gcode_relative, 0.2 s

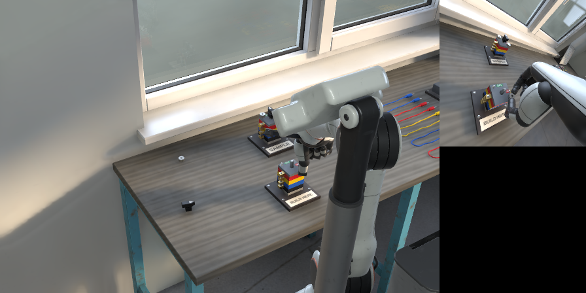R 496 -239 97, 2 -4 -100, 72 -69 4, 3, tips 25 48 154, 26 82 158, 9 63 98, -14 59 89, -30 58 79. Base. Camera -514 641 1128, 70 -41 -59, -50 -86 0

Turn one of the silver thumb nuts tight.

G91 G1 X0.0 Y0.0 Z0.0 A0.0 B0.0 C0.0 S8.2
M100 (thumb) -1.9 -15.7 3.9
M100 (index) -2.8 14.3 4.0
